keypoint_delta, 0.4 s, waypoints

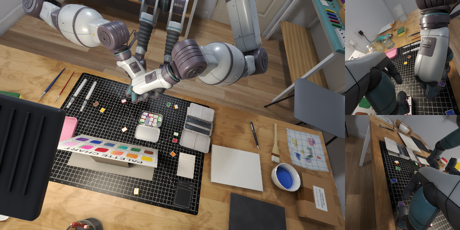R -38 640 452, 3 100 -3, 68 -4 -73, 8, tips 24 38 133, 26 78 136, 9 54 92. L -13 556 356, 0 100 0, 98 0 22, 10, tips 24 -37 133, 26 -80 135, 9 -54 93. Base. Camera 654, 15 87 47, 99 -17 0

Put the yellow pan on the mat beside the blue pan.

R452457489502500501494501507t500500500i500500500m500500500 L480505498502500504495500493t500500500i500501500m500500500 B500500500
